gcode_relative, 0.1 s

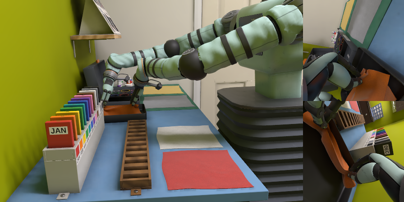R 650 -189 64, 37 0 -93, 0 100 0, 0, tips 15 42 102, 18 54 104, 4 44 104. L 517 -193 63, 40 0 -91, 1 100 0, 0, tips 12 -24 104, 17 -36 103, 3 -35 104. Base. Camera 487 886 345, -4 -97 -25, -100 5 -3

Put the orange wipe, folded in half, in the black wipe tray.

T1 G91 G1 X-0.3 Y-4.3 Z-2.2
T2 G91 G1 X-0.3 Y-5.2 Z-2.7
